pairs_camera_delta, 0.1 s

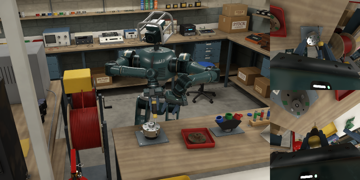R 115 110 1494, 7 100 -7, 95 -8 -29, 29. L 187 118 1426, -33 77 55, -94 -23 -24, 56. Base. Camera 962, -3 -91 -42

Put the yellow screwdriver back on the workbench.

R: position x=-5 y=+23 z=-10 rotation rx=-8.1 ry=+24.0 rz=-3.6 grip=-29 | L: position x=-21 y=-6 z=-10 rotation rx=+9.5 ry=-5.3 rz=-2.3 | base forward=+0 left=+0 turn_left=+0.0
